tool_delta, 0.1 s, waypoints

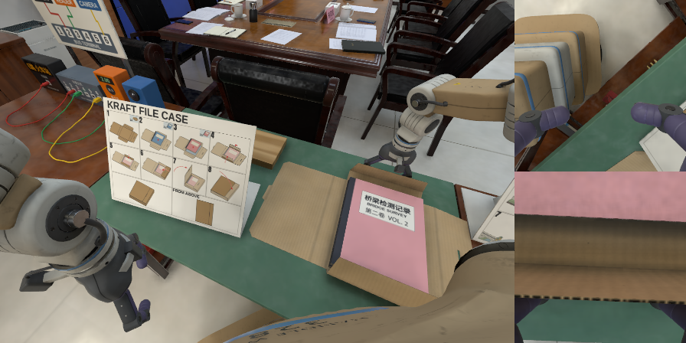R 413 561 460, 0 100 0, -91 0 41, 40, tips 0 -29 130, 0 28 131. L -191 404 98, 2 100 0, -38 1 92, 52, tips 0 34 133, 0 -34 133. Base. Head -23 49. Camera 563, 0 75 66, 100 0 0

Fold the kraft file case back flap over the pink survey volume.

R500500500500500500501t500501500i500501500 L499500500500500500501t500500500i500500500 B500500500 E504500
